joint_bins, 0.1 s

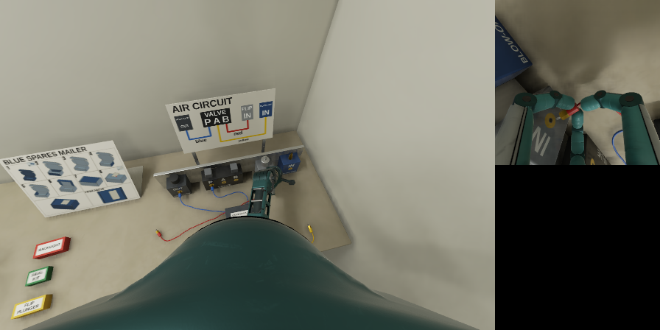R joints 10 10 77 -27 -47 -128, 521 -105 829, 19 4 -98, -67 74 -10, 12, tips 0 -14 136, 12 7 133, -12 7 136. Torso joints 792. Base. Camera 99 -1 1673, 53 0 -85, -1 -100 0

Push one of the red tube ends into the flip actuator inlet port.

128 128 128 128 128 128 0 128 128 128 128 128 128 128 128 128 128 128 128 128
